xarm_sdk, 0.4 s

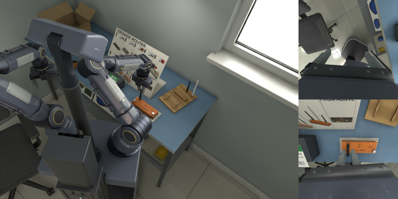R 400 -184 124, 0 0 -100, -45 -89 0, 17. L 280 300 213, 0 0 -100, 41 -91 0, 110. Base. Camera -443 -239 1119, 62 0 -79, 11 -99 8
right.set_servo_cartesian([399.5, -184.4, 124.3, -179.9, 0.1, -26.8])
right.set_gripper_position(133)
left.set_servo_cartesian([279.6, 299.9, 212.7, -180.0, 0.0, 23.9])
left.set_gripper_position(850)
base.move(0.0, 0.0, 0.0)

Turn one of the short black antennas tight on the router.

right.set_servo_cartesian([397.6, -184.3, 119.6, -180.1, 0.0, 16.9])
left.set_servo_cartesian([279.5, 299.9, 212.8, -180.0, 0.0, 23.9])
